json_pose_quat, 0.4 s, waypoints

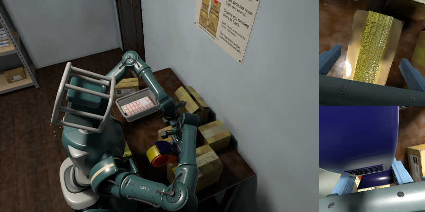R 325 -205 995, -25 1 -97, 1 100 1, 58. L 429 -14 903, 25 0 -97, 0 -100 0, 110. Base. Camera 43 -683 1895, 28 63 -73, 91 -42 -2
{"right": {"position": [0.325, -0.205, 0.995], "rotation": [0.127, -0.006, -0.992, -0.005], "gripper": 0.058}, "left": {"position": [0.429, -0.014, 0.903], "rotation": [0.001, 0.992, 0.001, 0.126], "gripper": 0.110}, "base": [0.000, 0.000, 0.000]}

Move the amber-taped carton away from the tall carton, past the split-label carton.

{"right": {"position": [0.400, -0.250, 1.000], "rotation": [0.005, -0.003, -1.000, 0.001], "gripper": 0.048}}
